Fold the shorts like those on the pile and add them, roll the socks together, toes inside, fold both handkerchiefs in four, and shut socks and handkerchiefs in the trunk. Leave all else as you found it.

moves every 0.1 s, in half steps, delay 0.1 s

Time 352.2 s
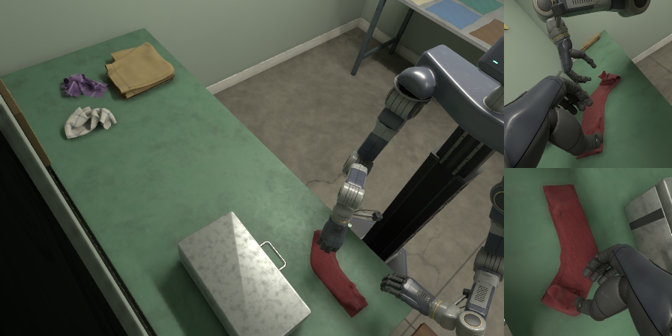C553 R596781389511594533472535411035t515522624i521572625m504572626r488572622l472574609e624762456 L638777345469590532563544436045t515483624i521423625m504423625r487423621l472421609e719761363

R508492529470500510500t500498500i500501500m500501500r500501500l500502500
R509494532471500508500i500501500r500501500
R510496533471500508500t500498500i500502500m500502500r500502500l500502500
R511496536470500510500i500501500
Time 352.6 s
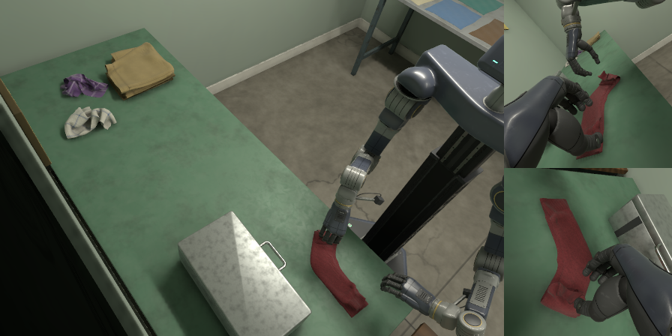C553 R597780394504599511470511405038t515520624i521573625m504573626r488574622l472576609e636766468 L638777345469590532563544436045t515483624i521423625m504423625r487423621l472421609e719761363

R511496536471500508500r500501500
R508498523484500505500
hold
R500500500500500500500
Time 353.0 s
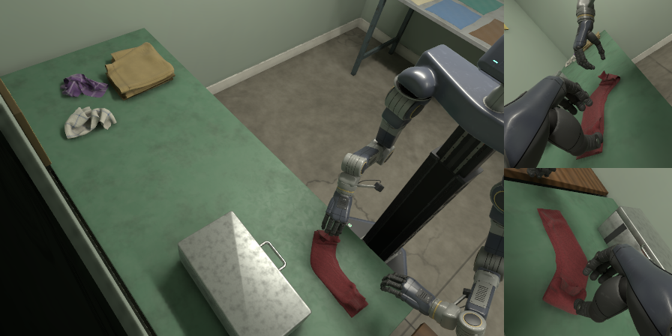C553 R599779399498600492470492405040t515519624i521574625m504574626r488575622l472577609e651765479 L638777345469590532563544436045t515483624i521423625m504423625r487423621l472421609e719761362

hold
hold
R502500504
R504508508493500502500
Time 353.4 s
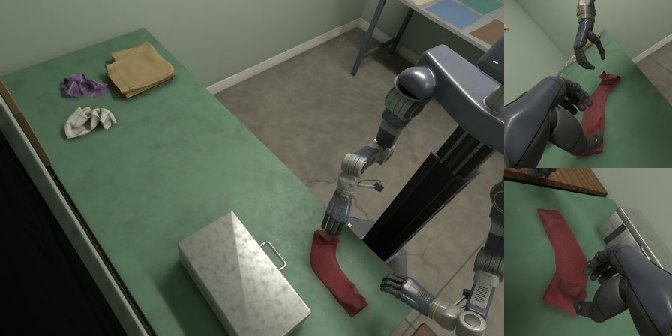C553 R599779399498600492470492405040t515519624i521574625m504574626r488575622l472577609e651765479 L638777345469590532563544436045t515483624i521423625m504423625r487423621l472421609e719761362

R507522518481500506500
R508532523474500508500t500501500m500499500r500499500
R508534523473500510500
R506532519470500510500i500499500l500499500
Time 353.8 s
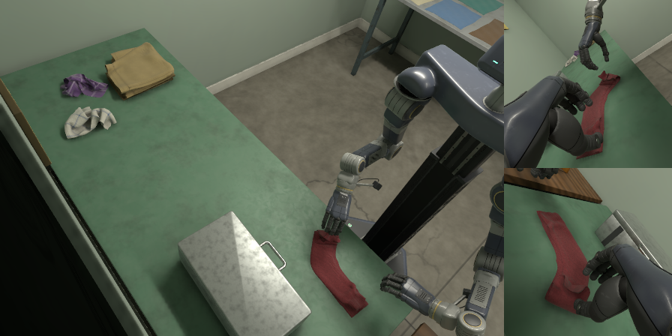C553 R600783401494598480471480407040t515519624i521574625m504574626r488575622l472577609e662762486 L638777345469590532563544436045t515483624i521423625m504423625r487423621l472421609e719761362

R504532515470500510500
R502532514473500510500
R503532510474500508500
R501530506481500506500
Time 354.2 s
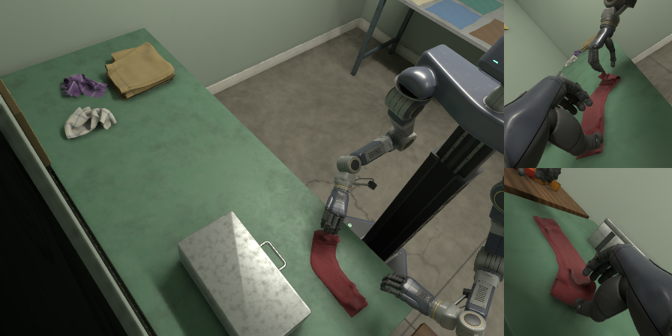C553 R600790404488591460473458413038t515520624i521573625m504574626r488574622l472576609e673757493 L638777345469590532563544436045t515483624i521423625m504423625r487423621l472421609e719761362

R500528503492500504500
R500526497
R500526493
R499518494
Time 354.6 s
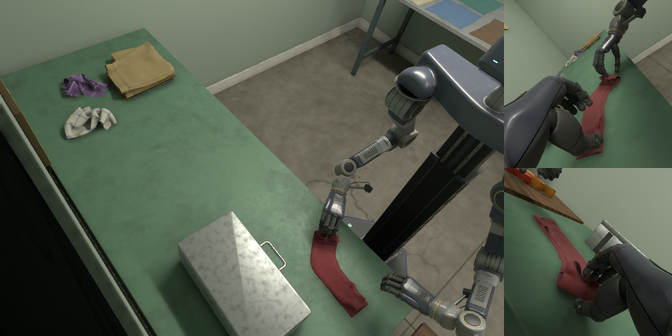C553 R600797404485587453474450417038t515520624i521573625m504573626r488574622l472576609e674756494 L638777345469590532563544436045t515483624i521423625m504423625r487423621l472421609e719761362

hold
Rt500499500
hold
R500502500
R501502498t500501500i500499500m500498499r500493500l500494500
R501504496498500499500t500506499i500496499m500497499
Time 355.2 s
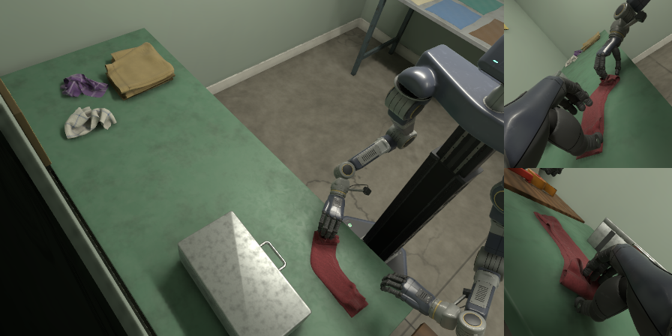C553 R600799403485587453474450417037t515522624i521573625m504573626r488574622l472576609e673756494 L638777345469590532563544436045t515483624i521423625m504423625r487423621l472421609e719761362

R499506494t501510498i500494499m500496499r500495500
R498504496t501511498i500493499m500496499r500498500l501497500
R500502497t501506499i500496500r500498500
Rt500507499i500496500m500497500r500498500l500497500
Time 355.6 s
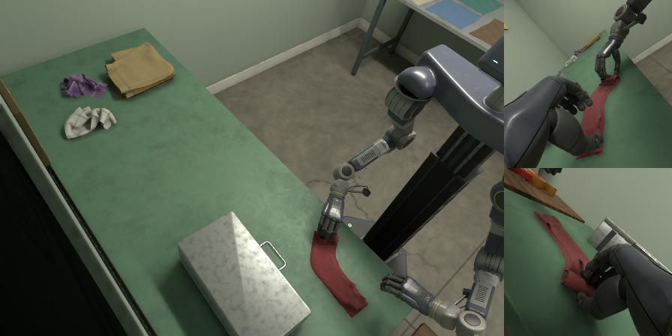C553 R599800402485587452474450417022t516531622i521567624m504569624r488567622l472570609e672757493 L638777345469590532563544436045t515483624i521423625m504423625r487423621l472421609e719761362

R500502500i500496499m500497500r500497500l500497500
R500502500t500505499i500496499m500496500r500497500l500497500
R500502500t500504499i500496499m500496500r500496500l500497500
R501502498t500504499l500497500
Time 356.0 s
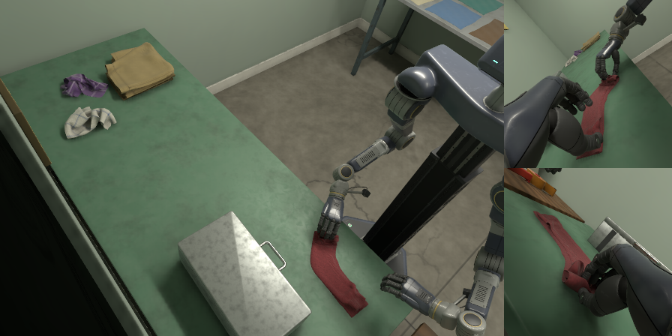C553 R599800402485587452474450418012t516537621i521563624m504566624r488564622l472566609e672757493 L638777345469590532563544436045t515483624i521423625m504423625r487423621l472421609e719761362

Ri500497500m500497500r500498500
R500502500t500504500r500498500l500498500
R500502500i500497500m500497500r500498500l500498500
R501502498t501504499i500497499r500498500l500498500
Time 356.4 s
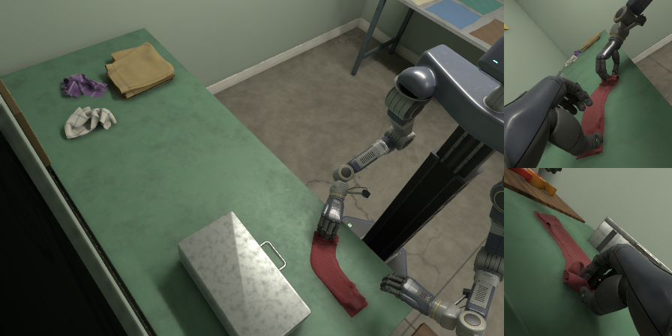C553 R599801401485587452474450418007t516539621i521561624m504563624r488561622l472563609e672757493 L638777345469590532563544436045t515483624i521423625m504423625r487423621l472421609e719761362

R500502497t501505498i499496499m500496499r500497500l500497500
R498504499i499496499
R500504500t500504499
R500504500
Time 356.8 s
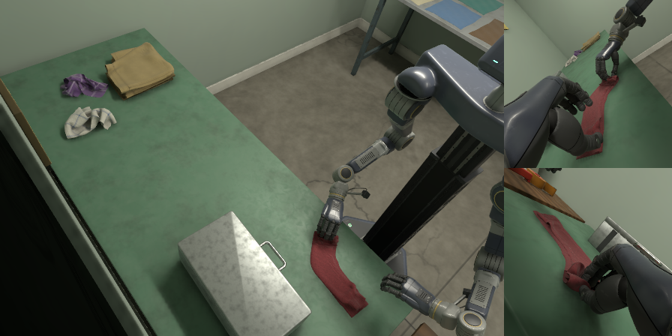C553 R599801401485586452474450418004t516541621i521559624m504561624r488558622l472560609e671757493 L638777345469590532563544436045t515483624i521423625m504423625r487423621l472421609e719761362

hold
R500504500t501505498i500496499r500499500l500499500
Rm501497499
hold
Rm500497500
Rm500497500
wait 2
R501492496514498495500i500496499
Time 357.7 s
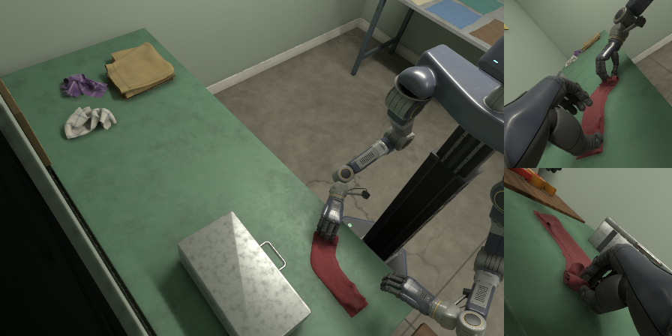C553 R599801400485586452474450418003t516541621i521558624m504560624r488557622l472559609e671758493 L638777345469590532563544436045t515483624i521423625m504423625r487423621l472421609e719761362

R500480493526496492500
R499476492532496491500r500499500l500499500
R496476492533496492500t500506499
R496478492533496492500i500496499
